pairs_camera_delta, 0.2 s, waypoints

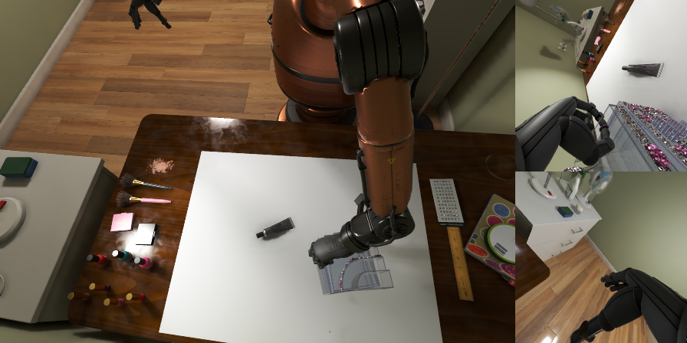R -316 -439 821, 9 44 89, -99 -8 14, 81, tips 13 -10 103, 18 89 104, 3 90 105, -11 90 102. L 160 210 656, 13 66 74, 99 -15 -3, 0, tips 14 -29 90, 18 -42 91, 5 -38 56, -8 -34 49. Camera 817, -9 -44 -89

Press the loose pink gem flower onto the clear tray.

R: position x=+0 y=+0 z=+0 | L: position x=-6 y=+0 z=+1 rotation rx=-0.6 ry=-0.4 rz=-0.2 grip=+1 thumb thumb_x=+1 thumb_y=-10 thumb_z=-4 index index_x=+0 index_y=+8 index_z=-5 middle middle_x=+0 middle_y=+0 middle_z=-3 ring ring_x=+0 ring_y=-2 ring_z=-3
